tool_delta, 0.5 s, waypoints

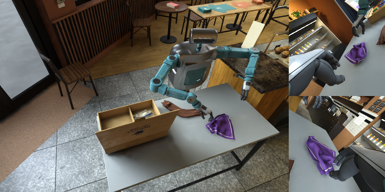R 468 1075 827, 22 97 -14, 82 -26 -51, 27, tips 15 26 124, 21 68 125, 4 68 125. L 784 1013 990, -11 94 -31, 32 33 89, 32, tips 15 -24 124, 21 -70 126, 4 -71 125. Base. Camera 1162, -1 70 71, 100 2 0

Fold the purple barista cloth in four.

R500500500500500500499t500500500i500500500m500500500 L575419622463501506516t500508500i500492500m500492500 B500500500
